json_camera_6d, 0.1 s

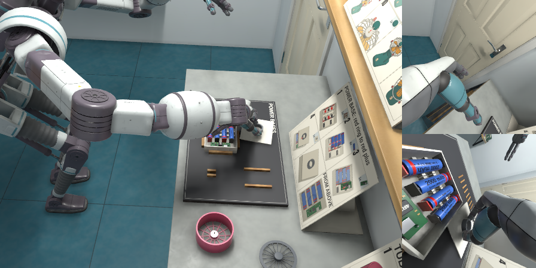R 204 -29 1549, 58 51 63, -11 -72 68, 20, tips 21 29 153, 23 85 154, 9 53 88. L 81 -507 1714, 60 79 -9, -50 29 -82, 119, tips 21 14 152, 30 -130 154, 6 -130 154. Base. Camera 1131, 4 -69 -72
{"right": {"position": [0.204, -0.029, 1.549], "rotation": [-0.805, 0.466, 0.368, -0.106, -0.723, 0.683], "gripper": 0.020, "thumb": [0.021, 0.029, 0.153], "index": [0.023, 0.085, 0.154], "middle": [0.009, 0.053, 0.088]}, "left": {"position": [0.081, -0.507, 1.714], "rotation": [0.621, -0.538, -0.570, -0.500, 0.288, -0.817], "gripper": 0.119, "thumb": [0.021, 0.014, 0.152], "index": [0.030, -0.130, 0.154], "middle": [0.006, -0.130, 0.154]}, "base": [0.000, 0.000, 0.000]}

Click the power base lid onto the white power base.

{"right": {"position": [0.201, -0.040, 1.535], "rotation": [-0.805, 0.466, 0.368, -0.106, -0.722, 0.683], "gripper": 0.005, "thumb": [0.022, 0.043, 0.151], "index": [0.025, 0.072, 0.151], "middle": [0.009, 0.053, 0.084]}, "left": {"position": [0.081, -0.507, 1.714], "rotation": [0.621, -0.538, -0.570, -0.501, 0.288, -0.816], "gripper": 0.119, "thumb": [0.021, 0.013, 0.152], "index": [0.030, -0.130, 0.154], "middle": [0.006, -0.130, 0.154]}, "base": [0.000, 0.000, 0.000]}
